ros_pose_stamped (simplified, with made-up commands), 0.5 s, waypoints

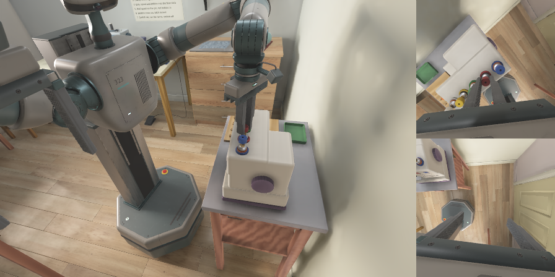R 405 -447 472, 0 0 -100, 0 -100 0, 128. L 571 -24 297, 0 0 -100, -34 -94 0, 24. Base. Camera 710 -506 693, -37 66 -66, 90 43 -7
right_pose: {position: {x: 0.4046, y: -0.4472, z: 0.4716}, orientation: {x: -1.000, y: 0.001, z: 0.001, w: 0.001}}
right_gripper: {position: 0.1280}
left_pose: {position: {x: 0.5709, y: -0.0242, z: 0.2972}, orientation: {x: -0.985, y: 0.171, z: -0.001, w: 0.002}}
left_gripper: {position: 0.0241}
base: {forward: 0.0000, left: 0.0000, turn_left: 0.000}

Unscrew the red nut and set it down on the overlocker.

right_pose: {position: {x: 0.4045, y: -0.4471, z: 0.4716}, orientation: {x: -1.000, y: 0.001, z: 0.001, w: 0.000}}
left_pose: {position: {x: 0.5710, y: -0.0237, z: 0.2972}, orientation: {x: -0.921, y: -0.390, z: 0.001, w: 0.003}}
left_gripper: {position: 0.0194}
base: {forward: 0.0000, left: -0.0001, turn_left: 0.000}
